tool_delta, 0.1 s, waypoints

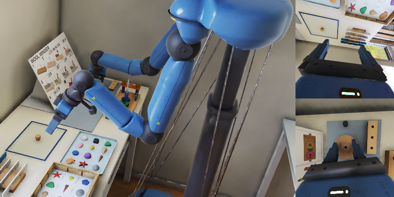R -137 1022 1912, 2 85 53, 100 0 -3, 43. L -223 824 1154, -42 90 9, -20 0 -98, 94. Base. Camera 1071, 8 50 86, 99 -15 0

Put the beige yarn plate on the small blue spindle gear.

R499500503500500500500 L500500500500500500500 B500500500
